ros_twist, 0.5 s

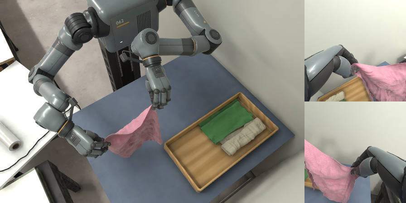R 520 -359 1124, 21 59 -78, 97 -8 21, 0, tips 16 41 125, 24 51 125, 6 50 125, -13 48 121. L 522 -147 1219, 33 -27 -91, -94 3 -35, 0, tips 15 -45 121, 24 -54 124, 6 -55 124, -13 -51 121. Base. Camera 863 -362 1938, -43 26 -87, 54 84 -1

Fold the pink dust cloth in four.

right_twist: {linear: {x: 0.000, y: -0.001, z: 0.000}, angular: {x: 0.00, y: 0.00, z: 0.00}}
right_gripper: {position: 0.000}
right_thumb: {thumb_x: 0.000, thumb_y: 0.000, thumb_z: 0.000}
right_index: {index_x: 0.000, index_y: 0.000, index_z: 0.000}
right_middle: {middle_x: 0.000, middle_y: 0.000, middle_z: 0.000}
right_ring: {ring_x: 0.000, ring_y: 0.000, ring_z: 0.000}
left_twist: {linear: {x: 0.000, y: 0.000, z: 0.000}, angular: {x: 0.00, y: 0.00, z: 0.00}}
left_gripper: {position: 0.000}
left_thumb: {thumb_x: 0.000, thumb_y: 0.000, thumb_z: 0.000}
left_index: {index_x: 0.000, index_y: 0.000, index_z: 0.000}
left_middle: {middle_x: 0.000, middle_y: 0.000, middle_z: 0.000}
left_ring: {ring_x: 0.000, ring_y: 0.000, ring_z: 0.000}
cmd_vel: {linear: {x: 0.000, y: 0.000}, angular: {z: 0.000}}
